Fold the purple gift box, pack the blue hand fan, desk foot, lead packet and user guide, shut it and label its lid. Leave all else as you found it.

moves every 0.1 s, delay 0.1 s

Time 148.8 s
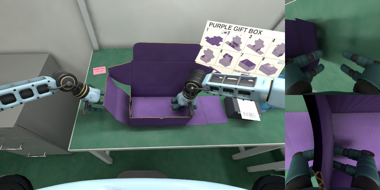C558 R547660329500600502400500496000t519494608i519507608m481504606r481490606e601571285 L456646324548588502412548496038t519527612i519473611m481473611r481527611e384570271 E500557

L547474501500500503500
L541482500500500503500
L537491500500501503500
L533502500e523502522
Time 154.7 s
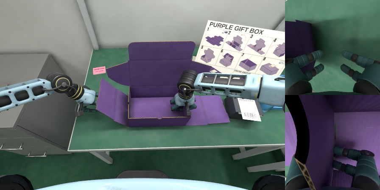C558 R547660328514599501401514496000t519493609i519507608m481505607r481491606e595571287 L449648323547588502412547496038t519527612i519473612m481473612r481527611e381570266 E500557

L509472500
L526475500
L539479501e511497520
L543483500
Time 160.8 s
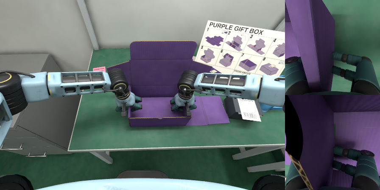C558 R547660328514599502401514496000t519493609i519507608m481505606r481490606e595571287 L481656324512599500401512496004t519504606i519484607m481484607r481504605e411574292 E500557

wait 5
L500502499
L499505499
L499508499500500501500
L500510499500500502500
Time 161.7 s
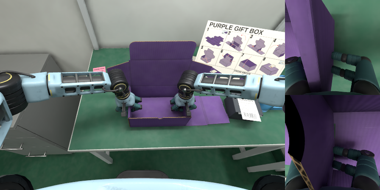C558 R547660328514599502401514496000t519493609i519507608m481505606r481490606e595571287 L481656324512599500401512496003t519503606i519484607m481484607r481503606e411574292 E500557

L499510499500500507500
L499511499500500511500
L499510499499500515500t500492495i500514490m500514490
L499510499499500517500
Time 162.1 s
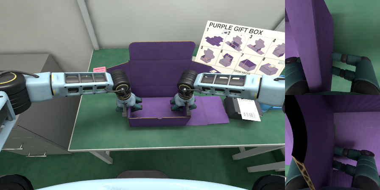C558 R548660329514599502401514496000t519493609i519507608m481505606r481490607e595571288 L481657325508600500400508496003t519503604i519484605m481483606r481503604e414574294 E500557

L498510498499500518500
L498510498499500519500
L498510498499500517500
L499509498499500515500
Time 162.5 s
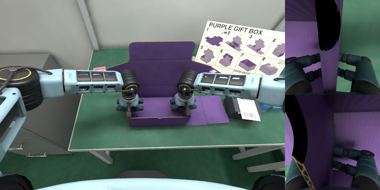C558 R548660329514599502401514496000t519493609i519507608m481505606r481490607e595571288 L480657325489599500401489496003t519503605i519484604m481484604r481503604e422574297 E500557

hold
hold
Li500512493m500512493r500486488
L499510499500500503500
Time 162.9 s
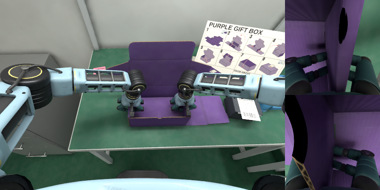C558 R547660329514599502401514496000t519493609i519507608m481505606r481490607e595571288 L480657325479598499402479496003t519503605i519485603m481484604r481503605e427574298 E500557

hold
hold
L499506498t500495497i500506497m500506497r500492494
L500501499t500499500i500500501m500500499r500500499
L502499500500500496500t500502500i500498500m500498500r500502500
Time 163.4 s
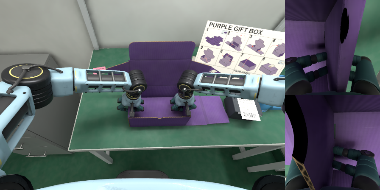C558 R547660329514599502401514496000t519493609i519507608m481505606r481490607e595571288 L480657325478598499403478496003t519504606i519484603m481484604r481504605e427574298 E500557

L505498501500500489500t500504500i500497501m500497501r500504500
L505500502501500486500t500514501i500493505m500493505r500514501
L504503501501500488500t500516502i500491507m500492507r500516502
L502507500500500493500t500515501i500494504m500494504r500515501
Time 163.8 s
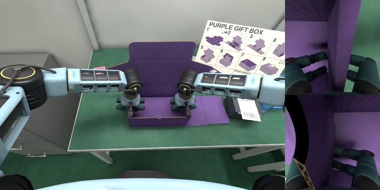C558 R547660328514599502401514496000t519493609i519507608m481505606r481490607e595571287 L481656325489599500401489496018t519514607i519479606m481479606r481513607e423573297 E500557

L500510499t500505501i500498501m500499501r500506502
L499512499t500500501i500503500m500503500r500501501
L498513499
Li500503500
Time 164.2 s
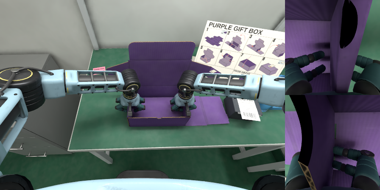C558 R547660328514599502401514496000t519493609i519507608m481505607r481490607e595571288 L482658326493600500400493496029t519522609i519477609m481477609r481522609e421575296 E500557

hold
L497508499
L497506499
L497505499
Rm500497498r500505496
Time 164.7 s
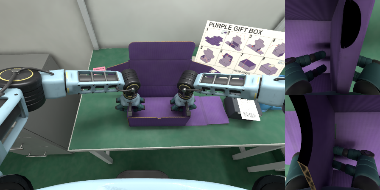C558 R547660329514599502401514496000t519493609i519507608m481505606r481490607e595571288 L482658326493600500400493496026t519521609i519479609m481479609r481521609e421575297 E500557

hold
hold
Rt500502499i500496498m500498499r500502499 L498503498t500495500i500505500m500505500r500495500
R499498500t500499500i500499500m500499500r500500501 L498501498
R499491500500501503500t500498500i500502500m500502500r500498500 L498500499t500495500i500505500m500505500
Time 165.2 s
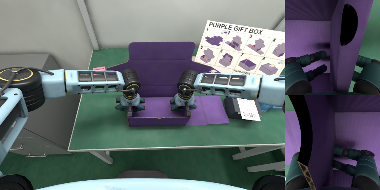C558 R547660328514599502401514496000t519493609i519507608m481506607r481490607e595571288 L482658326493600500400493496022t519519609i519481609m481481609r481519609e421575296 E500557

R500481500499501506500t500496500i500504500m500504500r500496500 Lt500495500i500505500m500505500r500495500
R500471499499501509500t500489499i500511499m500512500r500489500 Lt500495500i500505500m500505500r500495500
R500465499499501510500t500481501i500519502m500519503r500482505 Lt500495500i500505500m500505500
R500461499499501508500t500485502i500515503m500516504r500487504 Lt500501500i500505500m500505500r500495500
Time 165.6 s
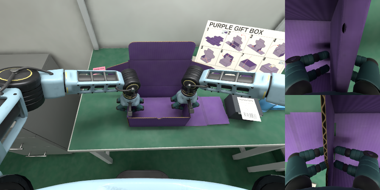C558 R547654328507600501400507497014t519485609i519514608m481513607r481483607e598569285 L482657325493600500400493496010t519513609i519487609m481487609r481514609e421574296 E500557

R500458499499501506500m500511503r500493503 Lt500501499i500505500m500505500r500501500
R500456499t500498501 Li500503500m500500499r500501500
R501458499 L498501498t500495498i500503497m500504497r500495497
R508475499500500501500 L493501498t500492495i500507493m500508493r500489493
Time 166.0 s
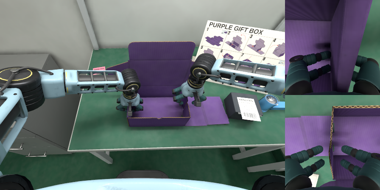C558 R547640328500600500400500498037t519473611i519526611m481526611r481474611e604564282 L482657325493600500400493496008t519514609i519490609m481489609r481514609e421574296 E500557

R516496498500500502500 L488501498t500490494i500511491m500512491r500486491
R523512498500500503500 L482501499
R525519497500500503500e511502487 L477501499t500493495i500510492r500490492
R526520497500500503500 L473501499e480494495
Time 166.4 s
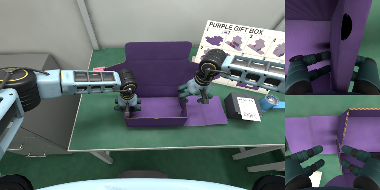C558 R553638328497600500400497498038t519473611i519527611m481527611r481474611e607562278 L478657325493600500400493497004t519511608i519491608m481491608r481510608e418574295 E500557

R526520497500500503500 L470501499
R526519498500500503500 L469501499
R525520497500500503500 L468501499
R525519498500500503500 L469501499
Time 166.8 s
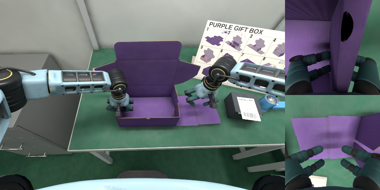C558 R561644327493600500400494498038t519473611i519527611m481527611r481474611e611562273 L469657325493600500400493496004t519511608i519491608m481491608r481511608e411572293 E500557

R525519497500500503500 L471501499
R524518498500500503500 L476501499
R523518498500500503500 L480501499
R518519498
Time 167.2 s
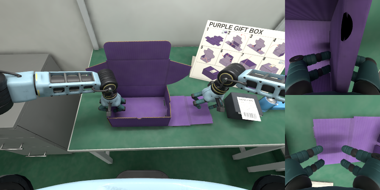C558 R570651327490599500401490498038t519473611i519527611m481527611r481474611e614564269 L460657325493600500400493497004t519511608i519491608m481491608r481511608e404571290 E500557

R513519498 L494501499
R507519498 L498503499
R503517499 L499506499
R500512499
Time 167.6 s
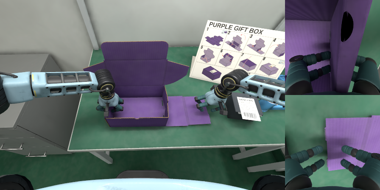C558 R574658327488599499401488498038t519473611i519527611m481527611r481474611e614566268 L458657325493600500400493496004t519511608i519491608m481491608r481511608e403570289 E500557

hold
hold
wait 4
R498498501
hold
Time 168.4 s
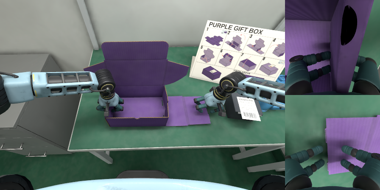C558 R575660327488599500401488498038t519473611i519527611m481527611r481474611e613567269 L458657325492600500400492496004t519511608i519491608m481491608r481511608e403571290 E500557

R497498501500500501500
hold
hold
hold
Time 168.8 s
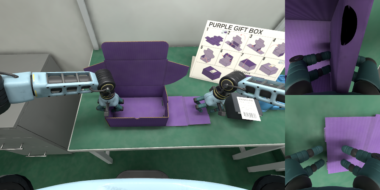C558 R574660327488599500401488498038t519473611i519527611m481527611r481474611e613567269 L458657325492600500400492496004t519511608i519491608m481491608r481511608e403571290 E500557

R501502498500500504500 L498506499500500498500t500494496r500489491
R502504496500500509500
R501506496500501514500 L498506499500500497500
R497506498500500516500 L498506499500500497500
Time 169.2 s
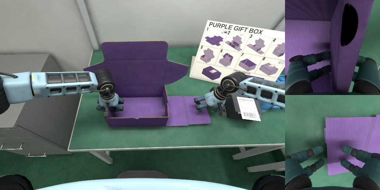C558 R574660327484599500401484498038t519473611i519527611m481527611r481474611e614567268 L458657325493600500400493497004t519511608i519491608m481491608r481511608e403571289 E500557

R493504500500500516500
R490502500500500514500
R485500500
R481499500
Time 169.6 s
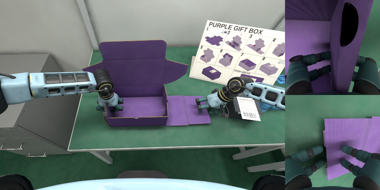C558 R573662326466594499406466498038t519473611i519527611m481527611r481474611e614569266 L458657325495600500400495497004t519511608i519491608m481491608r481511608e402571289 E500557

R479498499 L499506499500500501500
R481498499 L499506499500500502500
R486497499 L499506499500500503500
R491496500500500499500
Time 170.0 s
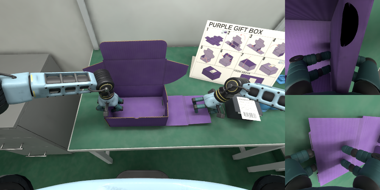C558 R567662326463593499407463498038t519473611i519527611m481527611r481473611e614570267 L458657325494600500400494497004t519511608i519491608m481491608r481511608e402571289 E500557

hold
hold
R498499500500500499500
hold
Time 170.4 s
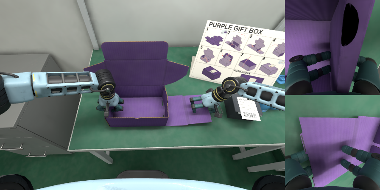C558 R565661326464593499407464499038t519473611i519527611m481527611r481473611e613570268 L458657325492600500400492497004t519511608i519491608m481491608r481511608e403571290 E500557

hold
hold
R499499499t500503498i500497498m500497498r500502498
R499497499
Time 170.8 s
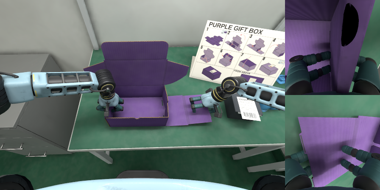C558 R565661326464593499407464499037t519473611i519527611m481527611r481473611e613570268 L458657325492600500400492497004t519511608i519491608m481491608r481511608e403571290 E500557

R499496499t500503498m500497498r500503498
R499494500t500503499i500497499m500496499r500503499
R499493500t500505500i500496500m500495500r500504500
R500492500t500505500i500495500m500495500r500505500
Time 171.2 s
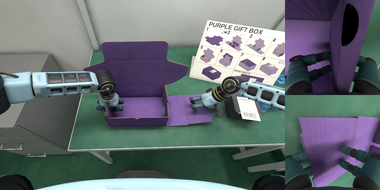C558 R565659326464593500407464498030t519477609i519523609m481523609r481476609e614569268 L458657325492600500400492497004t519511608i519491608m481491608r481511608e403571290 E500557

R500493500500500499500t500505500i500495500m500495500r500505500
R500493500500500498500t500505500i500495500m500495500r500505500
R499493500t500505500i500495500m500495500r500505500
R498492500t500500499i500495500m500495500r500505500
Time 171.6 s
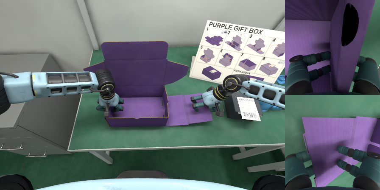C558 R565657326465594500406465498018t519483609i519517609m481517609r481482609e614569267 L458657325492600500400492497004t519511608i519491608m481491608r481511608e403571290 E500557

R495489500500500498500t500498500i500495500m500501500r500505500
R492485499500500497500t500500499i500499500m500500499r500501500
R488481499500500496500t500504498i500497497m500497498r500503497e500490504
R484480499500500495500t500506497i500495496m500493496r500506495
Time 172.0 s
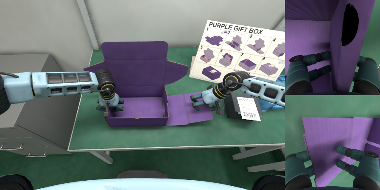C558 R564653326467594500406467499014t519483609i519514609m481515609r481485610e615567267 L458657325492600500400492496004t519511608i519491608m481491608r481511608e403571290 E500557

R480479500500500495500t500506497i500493495m500492495r500508494
R479480500500500494500i500495497m500494497r500506496
R480481500500500495500t500504499i500496498m500496498
R482484499500500496500i500497500m500497500r500504499 Lt500494497m500510493r500489490
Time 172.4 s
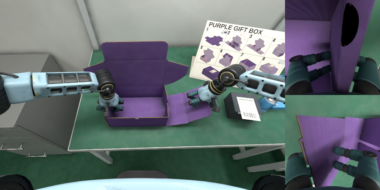C558 R558647326473596500404473499004t519489606i519509605m481508605r481490606e614564269 L458658325492600500400492496004t519511608i519491608m481491608r481511608e403571290 E500557

R487490499m500497500r500504499
Rt500503499i500497500m500497499r500505499
Rt500503500m500496499
hold
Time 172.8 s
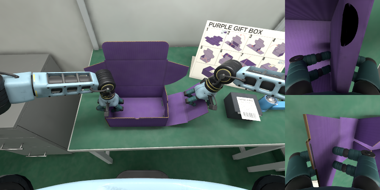C558 R555643326475597500403475499000t519491606i519507606m481507605r481491606e613563271 L458658325492600500400492496004t519511608i519491608m481491608r481511608e403571290 E500557

Rm500496498
hold
Rt500502498
R495498500499499498500m500496497
R491491500499499496500
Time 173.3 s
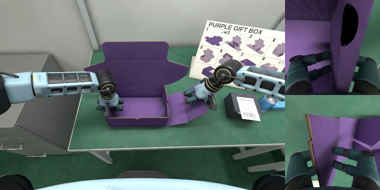C558 R555643326475597500403475499000t519491607i519507606m481507606r481491607e613563271 L458658325492600500400492496004t519511608i519491608m481491608r481511608e403571290 E500557

R482484499500500494500
R473478499500500493500r500504499
R465476499500500491500
R458476499500500490500
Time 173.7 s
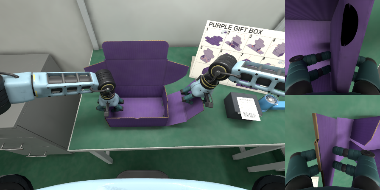C558 R549638326481598500402481499000t519491606i519507606m481506606r481492607e611562274 L458658325492600500400492496004t519511608i519491608m481491608r481511608e403571290 E500557

R453479499500500489500m500496497
R448482499500500489500r500503499
R447487499500500490500t500502500i500498499m500496496e459493537
R448491499500500492500
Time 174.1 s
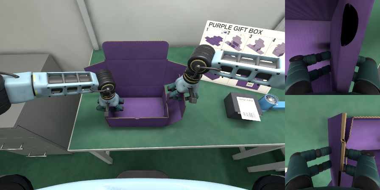C558 R535631326494600500400494499000t519492606i519507607m481507606r481492607e603560284 L458658325492600500400492496004t519511608i519491608m481491608r481511608e403571290 E500557

R458496499m500495495
R473499499499500497500t500501500i500497498
Rm500494494r500502500
hold
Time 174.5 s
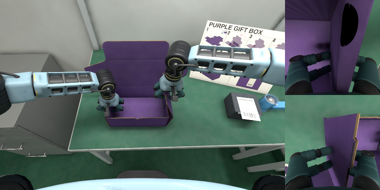C558 R523628326500600500400500499000t519492606i519508608m481508607r481492606e591559293 L459658325492600500400492496004t519511608i519491608m481491608r481511608e404571290 E500557

hold
R499503499500500501500
hold
Rt500501501i500496497m500493493r500502501
R498502500500500502500i500497498m500495495r500501501
R496493500500500507500t500500501i500499499m500498498
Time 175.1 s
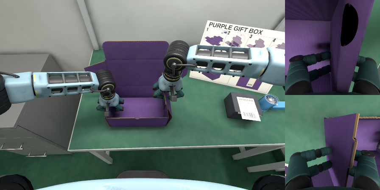C558 R522628326500600500400500498000t519492606i519508608m481508606r481492606e590559294 L458658325492600500400492496004t519511608i519491608m481491608r481511608e403571290 E500557

R493483500500501514500t500499500i500501500m500501500r500499500
R489475500500501520500t500497500i500504500m500503500r500497500
R485472499499501523500t500495500i500505500m500505500r500495500
R480476499499500524500t500483503i500517502m500517502r500483502 L500505499
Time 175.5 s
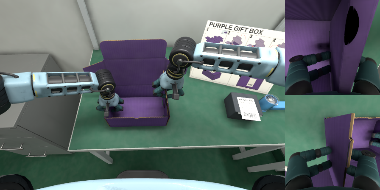C558 R521624326488599500401488499003t519490606i519509608m481509607r481490607e594558291 L458658325492600500400492496004t519511608i519492607m481491608r481511608e403571290 E500557

R476482499500500524500t500483504i500516503m500516504r500483504
R474491500500500524500t500488504r500484504
R474499500500500523500t500496502r500490503
R473507500500500520500r500495501
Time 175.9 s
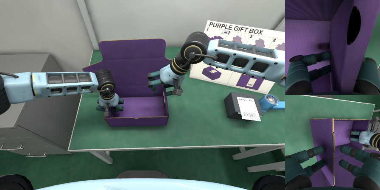C558 R513617325462592500408462499035t519474610i519524610m481524610r481474610e599561287 L458658325492600500400492496004t519511608i519492607m481491607r481511608e403571290 E500557

R473514500500500515500i500501501m500501501r500499500
R474519500500500511500
R477521499500500509500r500500499 Li500509494m500509494r500488489
R482522499500500508500
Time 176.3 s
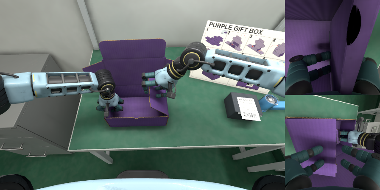C558 R505619326446584499416446500038t519473611i519527611m481526611r481473612e599567286 L458658325492600500400492496004t519511608i519492607m481491607r481511608e403571290 E500557

R487520499501500507500
R492514499501500505500
R497506500500500502500
R505495500500500493500
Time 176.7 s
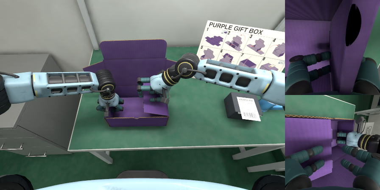C558 R498626325438578499422438499038t519473611i519527611m481527611r481473611e597572286 L458658325492600500400492496004t519511608i519492607m481491607r481511607e403571290 E500557

R513486500500500485500
R525480500501500481500t500499501
R536478500500500481500
R549479500500500487500
